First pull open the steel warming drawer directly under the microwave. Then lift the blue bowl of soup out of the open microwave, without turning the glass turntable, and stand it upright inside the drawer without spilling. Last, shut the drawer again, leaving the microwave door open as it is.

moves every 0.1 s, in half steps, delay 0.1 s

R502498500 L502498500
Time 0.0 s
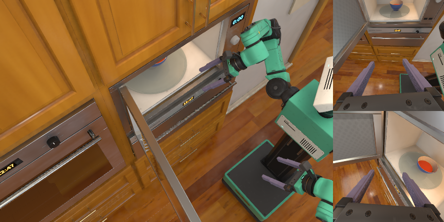C562 R527756419422562495492498600080e602753478 L585772333447566554570499571080e662786283

R500488498502496506500
R491454486513482529500
R488396463531464566500
R507334442551454603500
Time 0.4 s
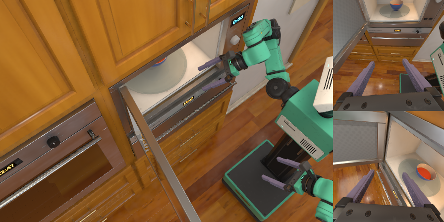C562 R525745415411544490481484597080e602755479 L585772333447566554570498571080e662786283

R548294432564454625500e501532514
R589298435566466626500e495536516
R599346451551482603500e495528512
R567414473529492562500 L502500502
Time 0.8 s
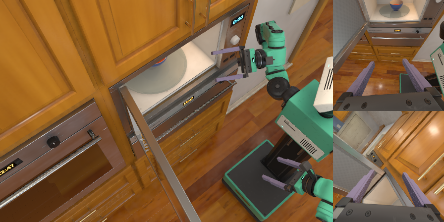C562 R539707402408473470496432574080e602760481 L586772333447566554570499571080e662786283

R528466491511496527500
R508492498
hold
R504498502500500500500
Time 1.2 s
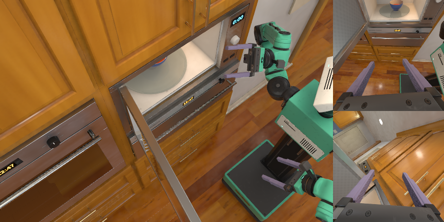C562 R542703401413464467502429570080e602761482 L585772333447566554570498571080e662786283

R504496502 L504496500
R504488502e500488500 L504486500e500488500
R504474500e498472500 L504472500e500474500
R502460500e498458500 L502460502e502460500
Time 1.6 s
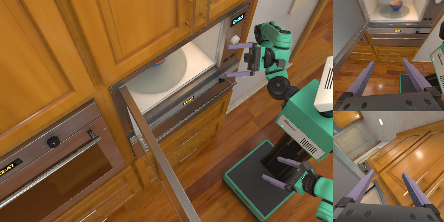C562 R542700401413464467503429570080e602759482 L585769332447566554570498571080e662783283

R502448502e500450498 L502450502e498452500
R504440502e502444496 L502440502e494446502
R504444500e502448498 L504442500e496448500
R502454500e500454498 L504452500e500456500
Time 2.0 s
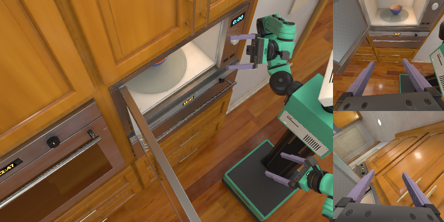C562 R542689401412465467502429570080e602748481 L585757333447566554570498571080e661772283

R504456502e500458500 L502458500e500460500
R504456502e498458500 L502458502e500458500
R502456500e498456500 L502456502e502456500
R502456500e500456500 L502456502e502456500
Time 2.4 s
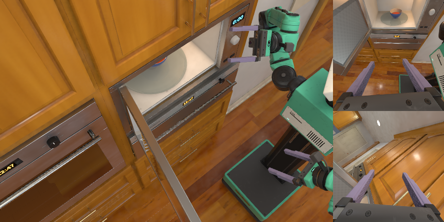C562 R542680401413465467502429570080e602738481 L585748333447566554570498571080e661763283

R504462502e500460502 L502462500e502462500
R504474502e498472504 L504474500e506472498
Re498486502
hold
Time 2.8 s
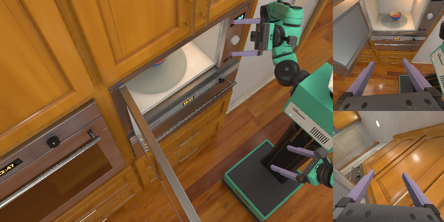C562 R542674401413464467502429570080e602732482 L586743333447566554570499571080e662757283

hold
hold
hold
hold
R504498496500498500500
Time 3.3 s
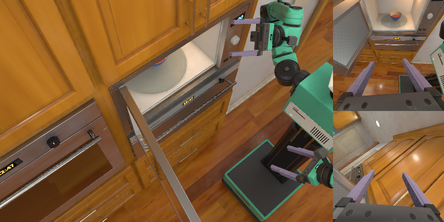C562 R542674401413465467502429570080e602732482 L585743333447566554570498571080e662757283

R501502486504494500500
R498506470506488498500
R494512456508480498500
R495518440512474499500
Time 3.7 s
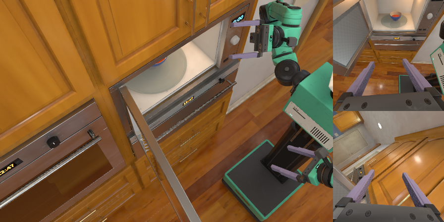C562 R541675396415466461498427568080e599732481 L586743333447566554570499571080e662757283

R498522428512468501500e466506492
R502524420510462501500e462508490
R508524414508456500500e452514490
R515524413506450502500e447518485
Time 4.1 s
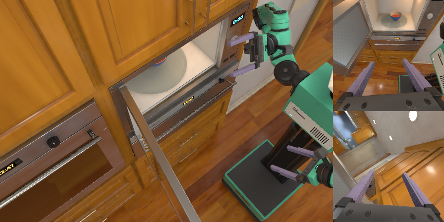C562 R541681380427471438482421559080e591734479 L585743333447566554570498571080e662757283

R518522415500448504500e443526485
R522518425490446505500e441532477
R519510439480448505500e443538477
R514502457470452504500e443548473
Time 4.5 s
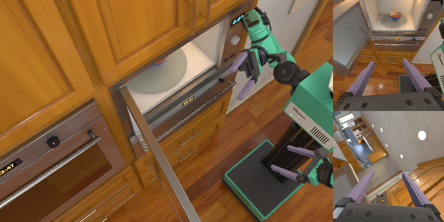C562 R544685363455467417463422551080e579740475 L585743333447566554570499571080e662757283

R501498476462460502500e443556471
R482496501452468498500e450564469
R459502526442480495500e459568470
R427516552434498489500e469578470
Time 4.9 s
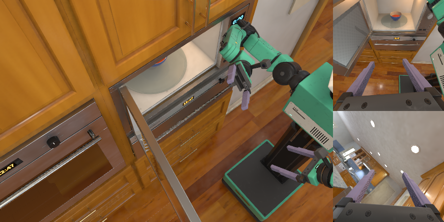C562 R541685359478442422448440560080e569752469 L585743333447566554570499571080e662757283

R402540575433514481500e478588469
R381572594435530473500e490596469
R372610610440544465500e502598470
R373652624446558455500e514600471
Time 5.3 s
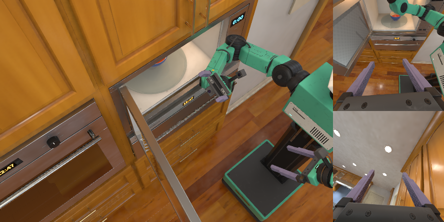C562 R519696376458418460452482586080e567770463 L585743333447566554570498571080e662757283

R389694632455572446500e526600471
R419730638467580438500e537596472
R459756638480586431500e549590475
R503772636492590421500e557586473
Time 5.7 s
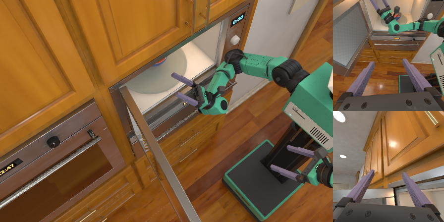C562 R497740403422439514504518598080e575789459 L585743333447566554570498571080e662757283

R544774624507590406500e562580467
R559744589520574393500e554570461
R546686538524544391500e536552456 L502498500
R522634495519516399500e516536453
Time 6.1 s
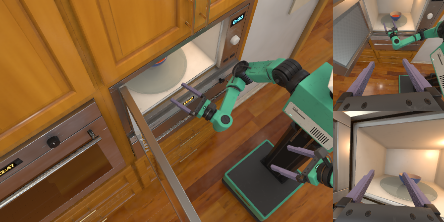C562 R505794425420492559559484579080e586803453 L586743333447566554570498571080e662757283

R506600466513496411500e502526452
R501580450510482420500e498520456
R503564442508472430500e498516460
R507554440507468438500e498512464
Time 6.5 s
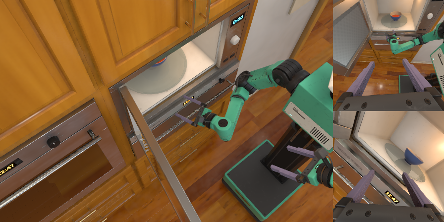C562 R506815418426536557532444576080e587808444 L585743332447566554570498571080e662757283

R511544440505466448500e496510468
R511536440502468456500e495506472
R511530446502470464500e497506474
R510522454502472470500e497504478
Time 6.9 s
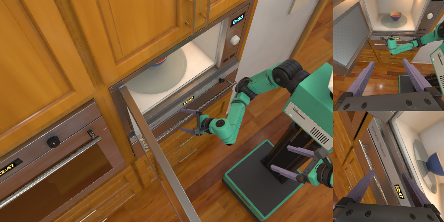C562 R508824405432560542491436577080e586809438 L585743333447566554570498571080e662757283

R510516462501476478500e499504484
R509510472501482486500e499502488
R507506484501490490500
R504502494
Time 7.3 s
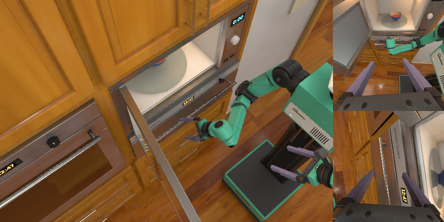C562 R509828397436569533470438572080e586810435 L585743332447566554570498571080e662757283

hold
hold
hold
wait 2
R504496504
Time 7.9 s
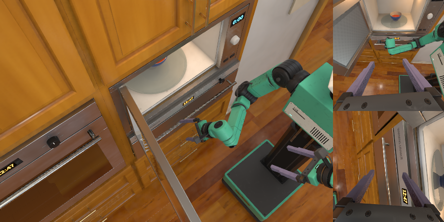C562 R510828397437570532469438572080e586810435 L585743333447566554570498571080e662757283

hold
R502498502500498500500
R502498502
hold
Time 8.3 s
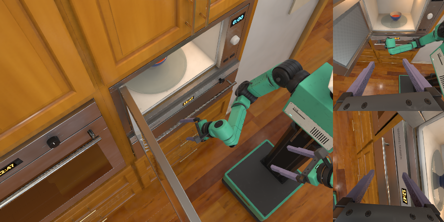C562 R510828397436570532468438572080e586810436 L585743333447566554570498571080e662757283

R502500502498500500460
R502502502498500500460
R500504504500498500460
R500508508500496500463
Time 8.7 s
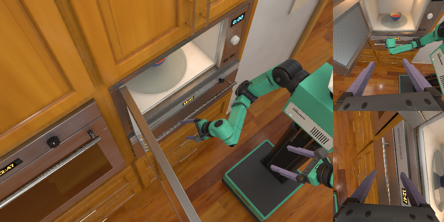C562 R510828397436571531467439572041e586810436 L585743332447566554570498571080e662757283

R497514512500496500500
R495520516500494502500
R493526522500492500500
R489536525500488500500
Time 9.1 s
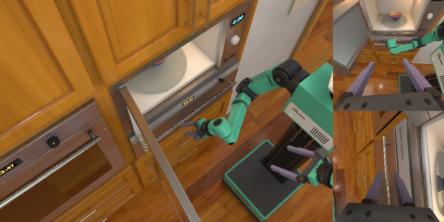C562 R508833400435570528464439571032e588809441 L585743332447566554570498571080e662757283

R484548533500484500500e505478560
R480564541500480500500e506470570
R474572545500478500500
R472566537500482500500
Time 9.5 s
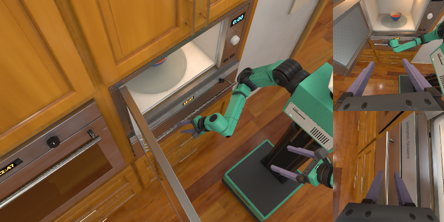C562 R504846408432570520455439565032e590804454 L585743333447566554570498571080e662757283

R469554526498490500500
R459550518
R453548512500498502500
R464538508
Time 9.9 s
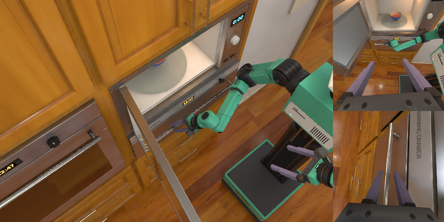C562 R495858413431570516452439563032e588803454 L585743333447566554570498571080e662757283

R478524505
R492510504
R500500502
hold
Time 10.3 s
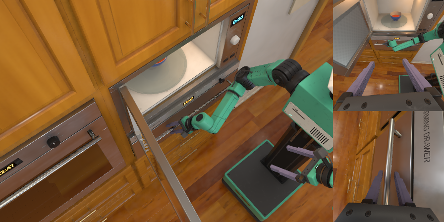C562 R491861413431570516452439563032e586804452 L585743333447566554570498571080e662757283

R502498500500500500468
hold
hold
hold
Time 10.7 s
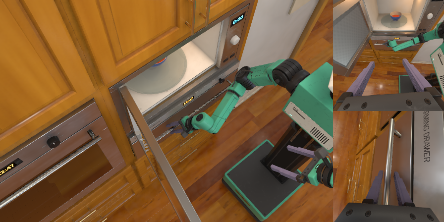C562 R492862413431570516452439563017e586804452 L585743332447566554570498571080e662757283

hold
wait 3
R504494496
R513494487
R528494467
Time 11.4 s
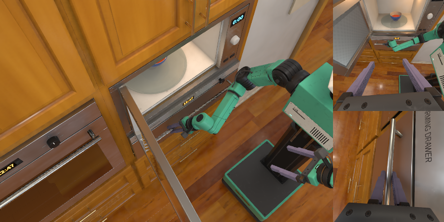C562 R492862413431570516452439563018e587804452 L585743333447566554570498571080e662757283

R545494444e513520475
R566494417e518526463
R579494398e520528455
R582494394
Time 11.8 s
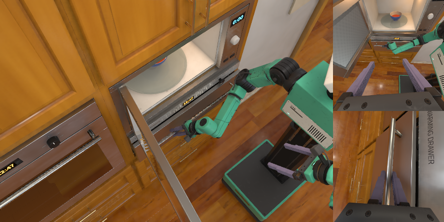C562 R499862403431570517453438562018e590808445 L584743334447566553570498571080e663757283

R575496402
R569496409
R567496413
R569496411 L502498504
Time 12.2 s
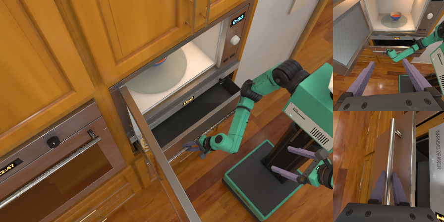C562 R514861384431570517453438562018e593813435 L585743332447566554570498571080e662757283

R571496408
R573496404
R573496406
R564496415
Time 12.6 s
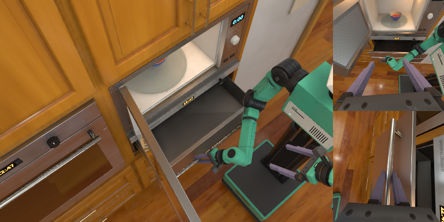C562 R527861367431570517453438562018e596815422 L585743333447566554570499571080e662757283

R552496431 L504500498
R534496454
R522496471
R511496487
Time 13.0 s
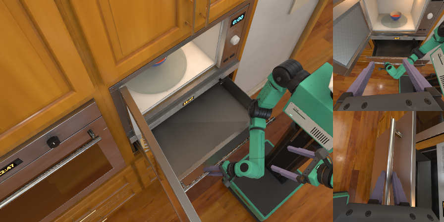C562 R536861355431570517453438562018e599815414 L586743332447566554570498571080e662757283

hold
hold
hold
R502496496498498500514
L504498500
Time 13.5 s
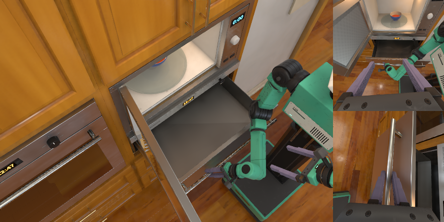C562 R537861354431570517452438562018e599815414 L585743333447566554570498571080e662757283

hold
hold
R504496502
R510488503e510502497
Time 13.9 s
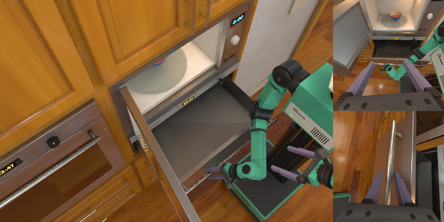C562 R537861353431570516452438562032e599815414 L586743332447566554570498571080e662757283

R518478501
R532464500
R540454498500502500500
R532454504498504502500
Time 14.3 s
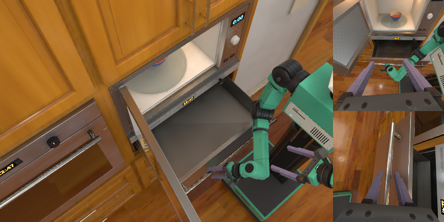C562 R542855353431570515452439563032e602815414 L585743332447566554570498571080e662757283

R511458515496506502500
R486452537494510504500
R467444558492514506500
R452440572490516507500
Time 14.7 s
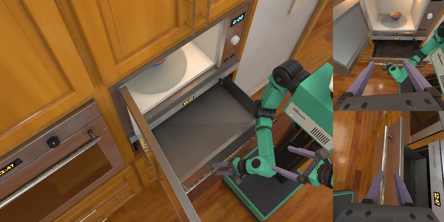C562 R543845358430570516456440567032e602816418 L586743332447566554570498571080e662757283

R446438577488518509500
R442438579488518509500
R440440579488518509500
R442442579489520509500e485496527
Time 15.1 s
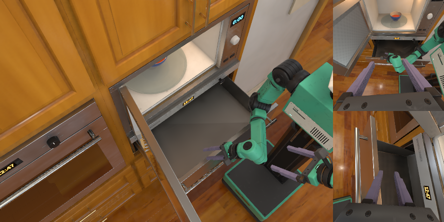C562 R531832374428567519469445578032e598815427 L585743332447566554570498571080e662757283

R442442579488520509500e487496523
R442442579487520511500e485494523
R444442581487520511500e483492523
R446442583485520511500e483492521
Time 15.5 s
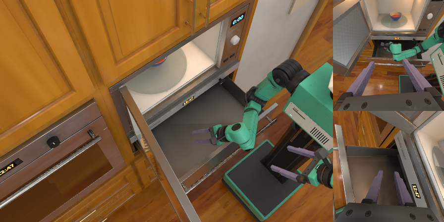C562 R518820390427564523484452586032e595814433 L585743332447566554570498571080e662757283

R448444585485522511500e483492519
R452444586485522513500e483492515
R453444588483524513500e485492513
R457446592483524515500e485492511
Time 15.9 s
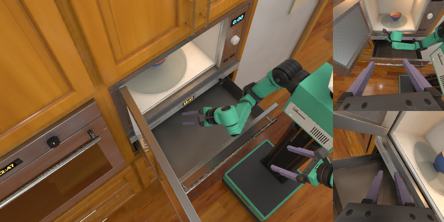C562 R506809408426561527501461592032e592812436 L585743333447566554570498571080e662757283

R461446594483526515500
R463452596485524515500
R463458598487520513500
R461466600489514509500
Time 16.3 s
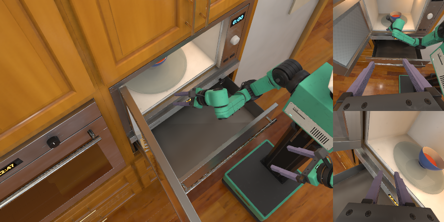C562 R497798428425557532521474594032e589810440 L585743332447566554570498571080e662757283

R457470600492510508500e483488515
R455476600494508506500e481484519
R455478600496506506500e482474543
R457482594e485470551
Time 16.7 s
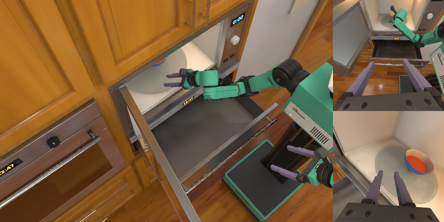C562 R488792449425556534529482594032e585806446 L585743333447566554570498571080e662757283

R462486584500500502500e489468554
R473492561e492474540
R484494535
R495496514
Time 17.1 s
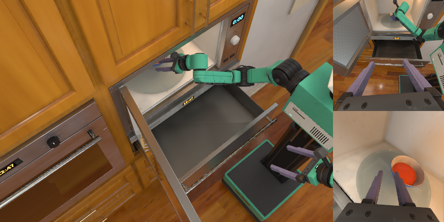C562 R480790465424555534530483594032e583801454 L585743333447566554570499571080e662757283

hold
R502498498
hold
R502500502
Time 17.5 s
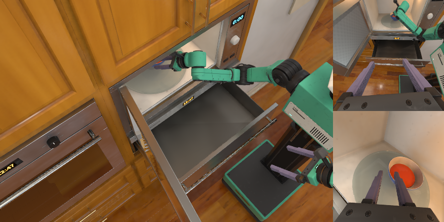C562 R479790466424555534530482594032e583801454 L585743332447566554570498571080e662757283

R498502506498498500500
R489508511498498498500e499488516
R475520517500498498500e495478526
R461534522500498498492
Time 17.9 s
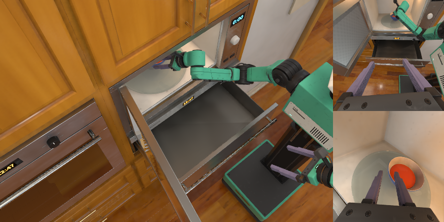C562 R477791468424556533528483594032e583798457 L585743333447566554570498571080e662757283

R455538524
R457534520
R467526514
R482514509
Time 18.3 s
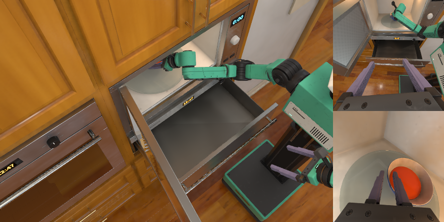C562 R467799472425557533528482594024e579796457 L585743333447566554570498571080e662757283

R496506504
hold
hold
R502496500500500500476
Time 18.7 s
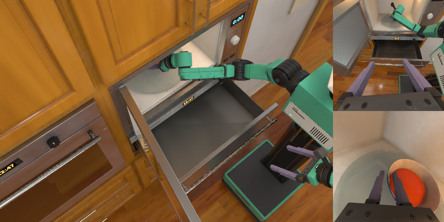C562 R466801473424557533528483595024e579795457 L585743333447566554570498571080e662757283

R502498500
hold
hold
hold
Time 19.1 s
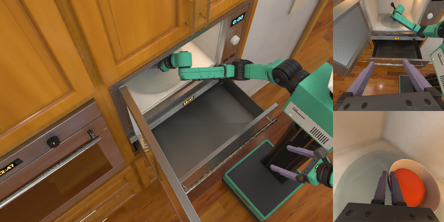C562 R465801473425557533528482594011e579795457 L585743333447566554570498571080e662757283

hold
hold
hold
R502496498
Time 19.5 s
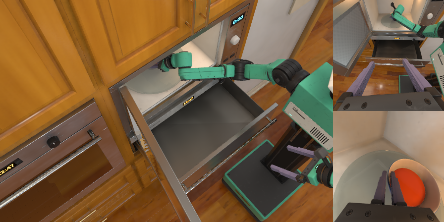C562 R466801473425557533528482594011e579795457 L585743333447566554570498571080e662757283

hold
hold
hold
R502492498
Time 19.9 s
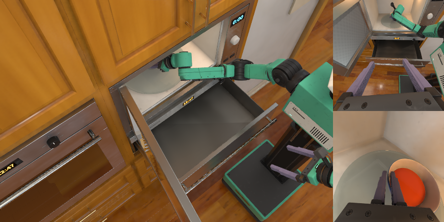C562 R465801473425557533528482594011e579795457 L585743333447566554570498571080e662757283

R502486498
R504476498
R504470498
R506470500
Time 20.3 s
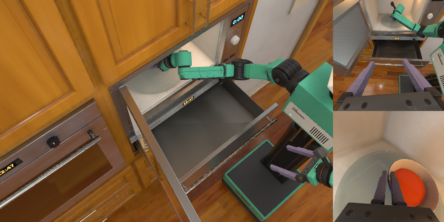C562 R465799473425557532528484595011e578794457 L585743333447566554570498571080e662757283

R508474498
R508482498504500500500
hold
R504494500504500500500
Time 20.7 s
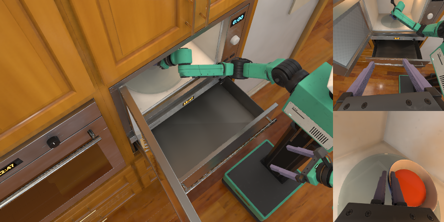C562 R465796472425557532528483595011e577793458 L585743333447566554570498571080e662757283

hold
R506494498
R508494492504498500500
R511494483504494500500
